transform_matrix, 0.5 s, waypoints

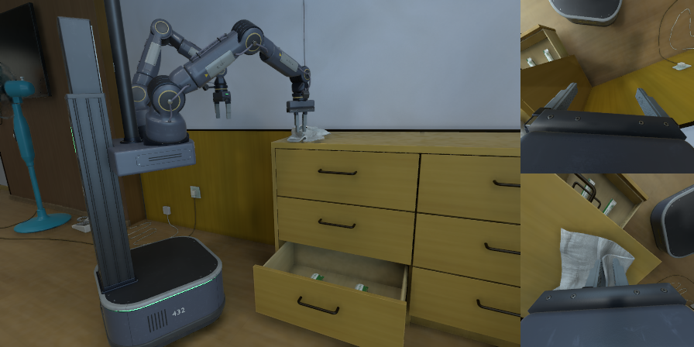R 612 -251 791, 0 0 -100, -93 36 0, 20. L 456 170 851, 0 0 -100, 0 100 0, 110. Camera -258 -1247 921, 53 81 -24, 83 -56 -5
right matrix: -0.360 -0.933 -0.003 0.612 -0.933 0.360 -0.002 -0.251 0.003 0.002 -1.000 0.791; gripper: 0.020
left matrix: -1.000 0.001 -0.002 0.456 0.001 1.000 0.001 0.170 0.002 0.001 -1.000 0.851; gripper: 0.110

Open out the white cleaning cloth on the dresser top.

right matrix: -0.361 -0.933 -0.003 0.603 -0.933 0.361 -0.003 -0.248 0.003 0.002 -1.000 0.788
left matrix: -1.000 0.001 -0.001 0.456 0.001 1.000 0.001 0.170 0.001 0.001 -1.000 0.851
